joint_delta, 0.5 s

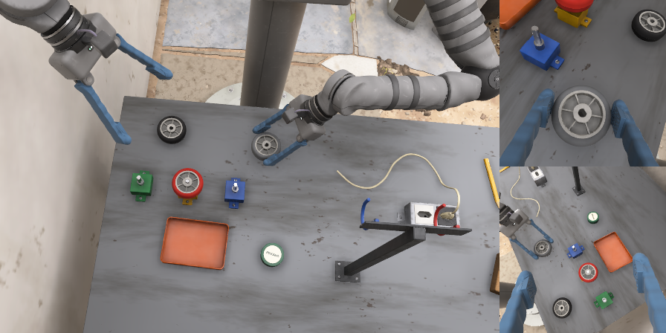R joints 152 -17 134 110 -81 -106 85, 481 -268 408, 25 55 -80, 91 -41 0, 124. L joints 52 40 -79 128 -148 67 -5, 396 -25 63, 20 -61 -77, -95 -31 0, 73. Camera 855 -126 1130, -35 5 -93, -2 100 7

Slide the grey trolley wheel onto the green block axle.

L604331512384571565461490
